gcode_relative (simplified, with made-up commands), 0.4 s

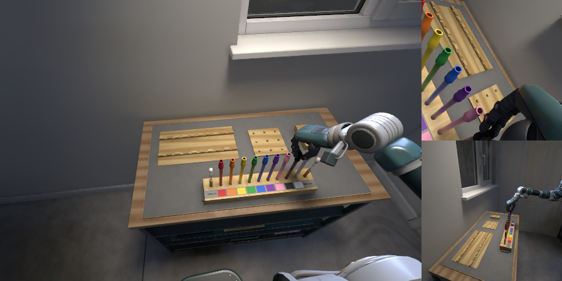R 405 -356 215, 0 -9 -100, 91 42 -4, 4, tips 15 36 124, 24 54 126, 6 57 125, -10 41 57, -21 40 52. Base. Head -10 52. Camera 125 -19 716, 61 -10 -79, -17 -98 0

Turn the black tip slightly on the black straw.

G91 G1 X0.3 Y0.6 Z-3.8 A-0.7 B0.0 C1.9 S0.0
M100 (thumb) 0.9 2.3 -1.2
M100 (index) -0.6 -1.0 -0.8
M100 (ring) -0.3 2.1 -1.9
M100 (little) -0.3 0.9 -0.5
